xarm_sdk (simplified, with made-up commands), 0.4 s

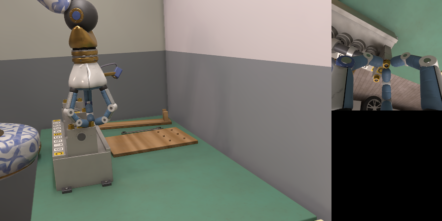R 369 -219 148, 0 -1 -100, -2 -100 1, 17, tips 0 -17 132, 14 8 132, -15 8 133. Base. Camera 306 -1027 353, 29 93 -22, 95 -30 -4
arm.set_servo_cartesian([368.7, -218.8, 148.4, 179.6, -0.2, -1.2])
arm.set_gripper_position(104)
arm.move_thumb(0.0, -16.6, 132.4)
arm.move_index(14.4, 8.3, 132.3)
arm.move_middle(-15.0, 7.8, 133.0)
base.move(0.0, 0.0, 0.0)

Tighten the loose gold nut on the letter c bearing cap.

arm.set_servo_cartesian([368.6, -218.7, 148.2, 180.0, 0.1, 49.7])
arm.set_gripper_position(106)
arm.move_thumb(0.0, -16.5, 132.5)
arm.move_index(14.6, 8.5, 132.4)
arm.move_middle(-14.8, 7.7, 133.0)
